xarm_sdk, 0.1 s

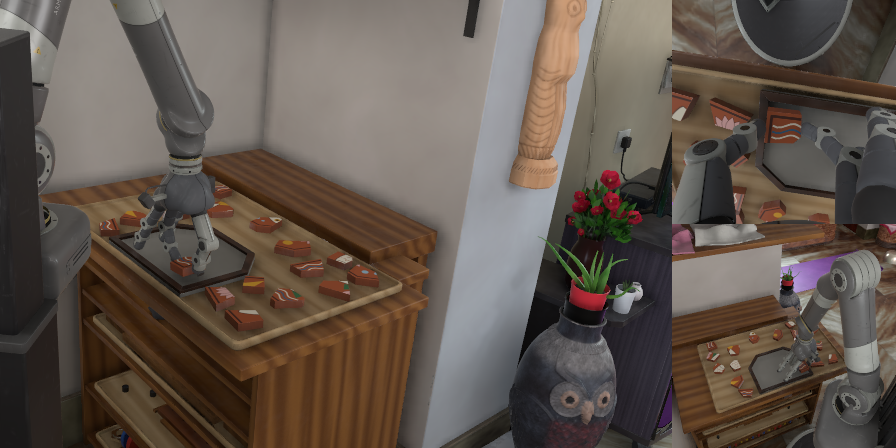R 297 -232 63, -3 -4 -100, 65 76 -5, 46, tips 0 -36 176, 30 111 168, 0 33 178, -30 111 168. Base. Camera -999 -486 706, 92 -2 -38, 3 -99 10
arm.set_servo_cartesian([297.0, -231.6, 63.4, -177.1, 0.2, 139.5])
arm.set_gripper_position(256)
arm.move_thumb(0.0, -36.2, 175.7)
arm.move_index(30.3, 111.1, 167.7)
arm.move_middle(0.0, 33.0, 178.1)
arm.move_ring(-30.3, 111.1, 167.7)
base.move(0.0, 0.0, 0.0)

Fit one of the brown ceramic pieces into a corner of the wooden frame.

arm.set_servo_cartesian([297.1, -231.8, 63.2, -177.2, 0.3, 139.5])
arm.set_gripper_position(174)
arm.move_thumb(0.0, -32.5, 175.0)
arm.move_index(30.3, 111.1, 167.8)
arm.move_middle(0.0, 28.7, 177.3)
arm.move_ring(-30.3, 111.1, 167.8)
